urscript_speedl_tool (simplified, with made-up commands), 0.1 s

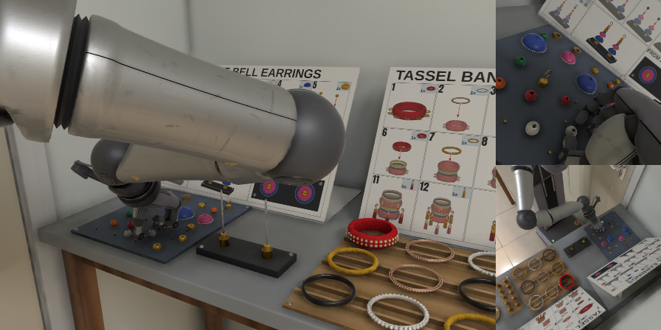R -175 332 700, -21 97 15, 59 0 81, 9, tips 15 24 91, 15 55 92, 5 36 62, -8 34 55. Base. Camera 1143, -1 29 96, 100 3 0

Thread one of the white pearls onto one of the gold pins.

speedl(in_tool([0.000, 0.000, 0.000, 0.00, 0.00, 0.00]), a=5)
rq_move(225)
set_thumb([0.000, 0.000, 0.000])
set_index([0.000, 0.000, 0.000])
set_middle([0.000, 0.000, 0.000])
set_ring([0.000, 0.000, 0.000])
set_base([0.000, 0.000, 0.00])
